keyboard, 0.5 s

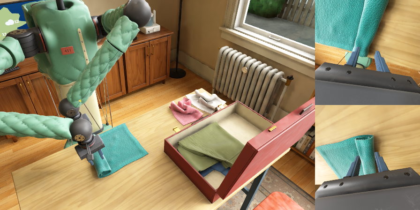R -271 853 658, 12 99 8, -82 14 -55, 41. L -359 855 796, 12 99 8, -82 15 -55, 43. Base. Camera 939, 0 63 78, 100 -1 0

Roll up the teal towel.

R> f25 s1 z5 L> d8 f24 w5 z4
